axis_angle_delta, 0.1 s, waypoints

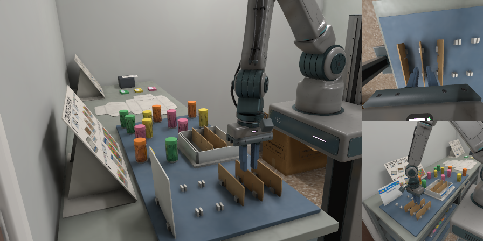R 427 152 85, 0 0 -100, 100 -3 0, 20. Camera 827 777 467, -30 -90 -32, -94 34 -5

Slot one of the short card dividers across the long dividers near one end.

position: 0.0 0.1 -2.5; rotation: -0.09 -0.51 0.85 0.7
